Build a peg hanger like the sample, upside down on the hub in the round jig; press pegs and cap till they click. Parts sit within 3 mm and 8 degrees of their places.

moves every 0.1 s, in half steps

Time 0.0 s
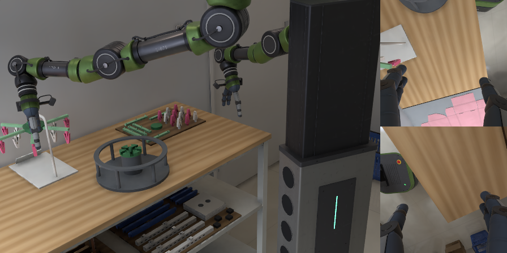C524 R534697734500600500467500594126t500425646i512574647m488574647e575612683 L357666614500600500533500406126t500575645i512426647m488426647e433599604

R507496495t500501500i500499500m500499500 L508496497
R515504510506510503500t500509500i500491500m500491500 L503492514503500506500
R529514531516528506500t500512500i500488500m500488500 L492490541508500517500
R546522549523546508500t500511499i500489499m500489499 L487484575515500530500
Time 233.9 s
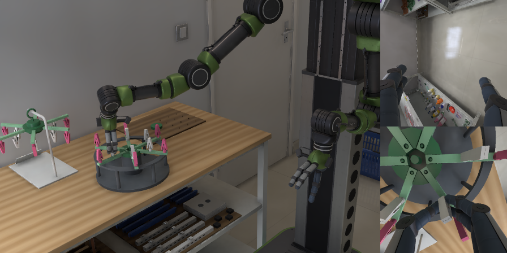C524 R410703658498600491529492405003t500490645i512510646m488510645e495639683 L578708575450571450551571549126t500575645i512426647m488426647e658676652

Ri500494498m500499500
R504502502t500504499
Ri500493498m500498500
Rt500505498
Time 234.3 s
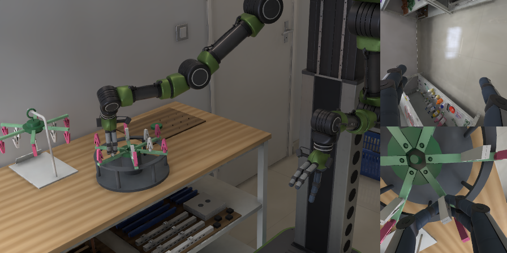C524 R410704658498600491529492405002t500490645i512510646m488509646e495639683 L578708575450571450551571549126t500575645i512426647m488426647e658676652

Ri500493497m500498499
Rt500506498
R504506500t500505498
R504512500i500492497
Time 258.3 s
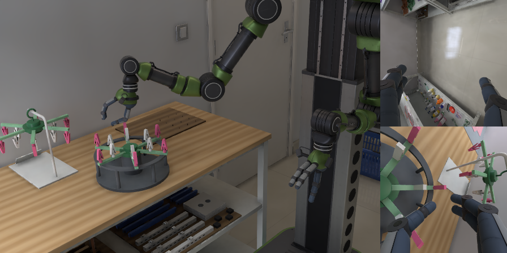C524 R406684687434575490425437521026t500478646i512521647m488521646e511661708 L578707575450571450551571549126t500575645i512426647m488426647e658676652

R483502484445580448500
R483502484451580443500
R483502484457584444500
R485504485461586444500
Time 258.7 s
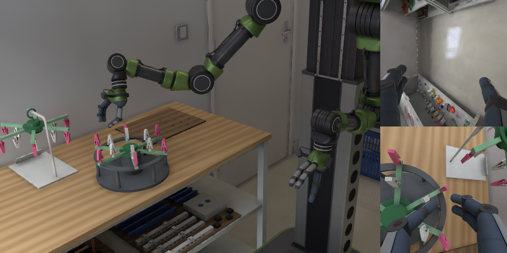C524 R403685685455589493431471566026t500478646i512521647m488521646e501653709 L578708575450571450551571549126t500575645i512426647m488426647e658676652

R486506483467592449500
R488506483473596451500
R486508483478598456500
R486510483484598458500
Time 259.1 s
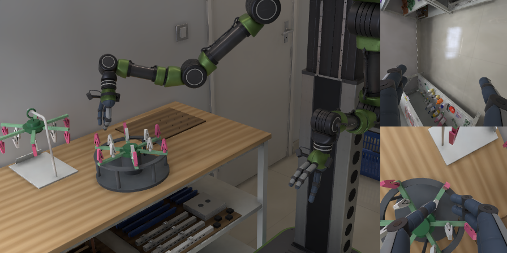C524 R401687682478597497470496595026t500478646i512521647m488521646e494646709 L578707575450571450551571549126t500575645i512426647m488426647e658676652

R486512483488596461500
R487518485494592463500
R491542487497574472500
R495568491500554480500
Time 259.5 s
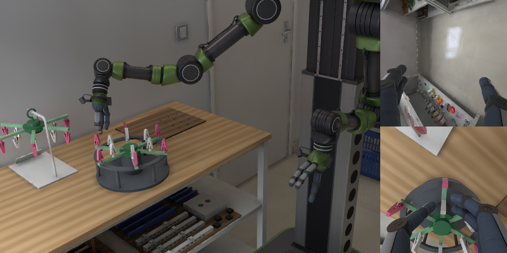C524 R399692680497600499517501599026t500478646i512521647m488521646e490642707 L578707575450571450551571549126t500575645i512426647m488426647e658676652

R499584494
R500580498500516496500
R502556498
hold
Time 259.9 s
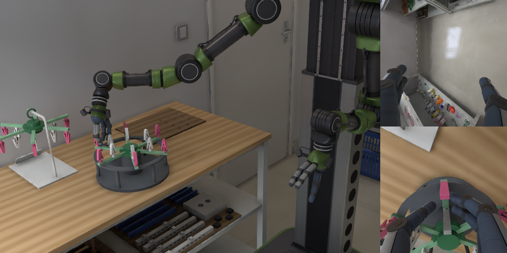C524 R398703680500600500526500596026t500478646i512521647m488521646e489640707 L578707575450571450551571549126t500575645i512426647m488426647e658676652

hold
R504500500
hold
hold
R504508500
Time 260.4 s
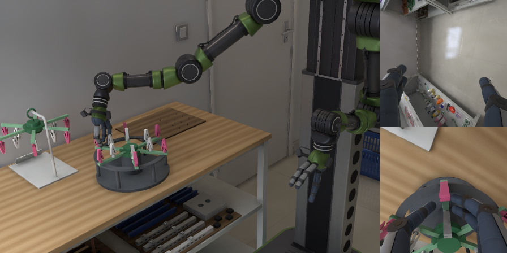C524 R399704680500600500526500596026t500478646i512521647m488521646e489640707 L578708575450571450551571549126t500575645i512426647m488426647e658676652

R504518500
R504524500
R504524500502498500500
R502516498
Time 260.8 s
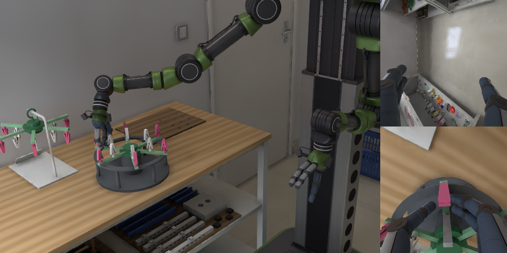C524 R399708680500600500526500596026t500478646i512521647m488521646e489640707 L578707575450571450551571549126t500575645i512426647m488426647e658676652

R502510496
R501502494500500500500
R503500494
hold
